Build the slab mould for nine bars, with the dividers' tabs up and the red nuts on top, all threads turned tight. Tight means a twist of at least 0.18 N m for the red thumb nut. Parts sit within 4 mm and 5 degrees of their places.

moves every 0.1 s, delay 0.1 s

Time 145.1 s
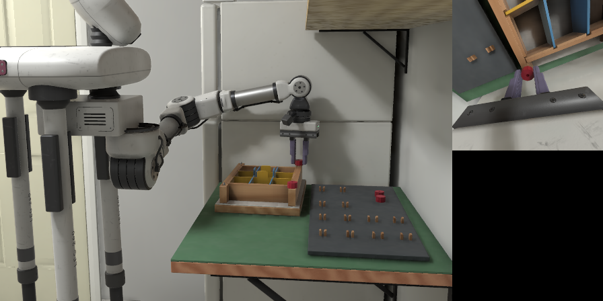C511 R557587656501600499415501553024e469550666

R501500500500556500500e498494499
R501500500500552500510
R501500500500533500508
R501500500500512500500
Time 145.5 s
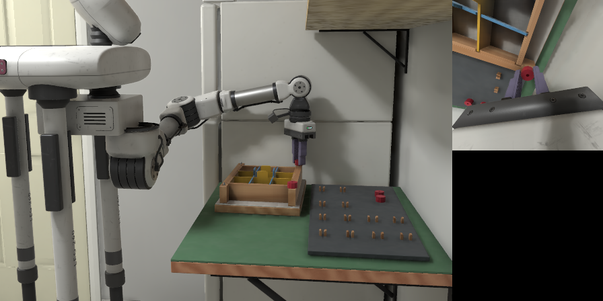C511 R557587656501600499470501595024e469549666

R501500500500502500500
R500500500500496500500
R500500500500477500500
R500500500500456500500
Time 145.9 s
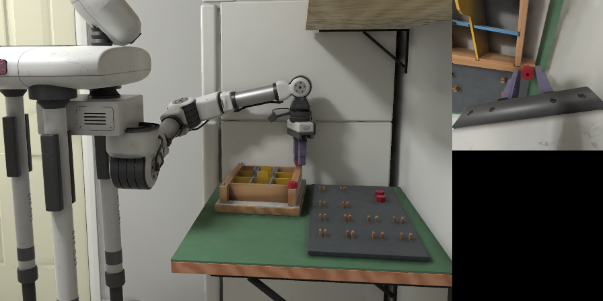C511 R558587656501600499474501597032e469549666

R500500500500446500500
R500500500500444500500
R499500500500444500500e497486496
R500500500500444500500
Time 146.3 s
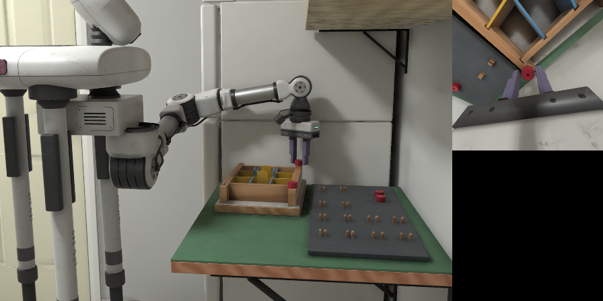C511 R558587656501600499413501549032e468545665

R500500500500444500500
R500500500500444500500
R499500500500444500500
R500499500500444500500e499496499
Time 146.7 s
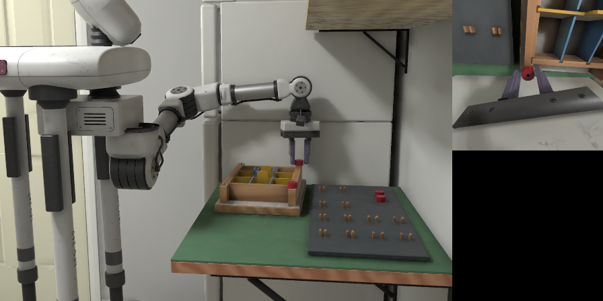C511 R558587656500600500402500478032e468541663

R500500500500445500500
R500500500500445500500e499502501
R500500500500444500500e499504501
R500500500500444500500
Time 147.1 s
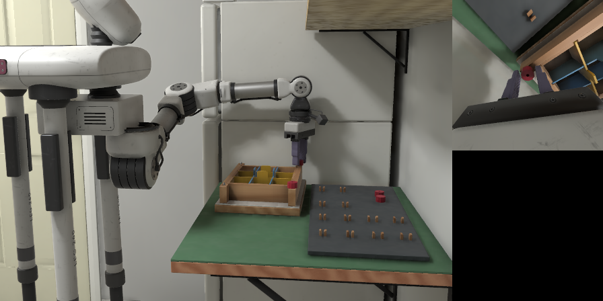C511 R557587656500600499450500413032e468539663

R500500500501444500500e500502501
R500499500501444500500
R500501500500444500500e499497499
R500500500500448499494e499504502
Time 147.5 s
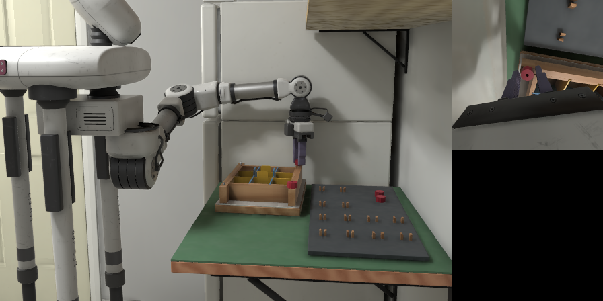C511 R558587656500600500532499405032e468539663

R500500500500467499500
R500500501500488500500
hold
hold
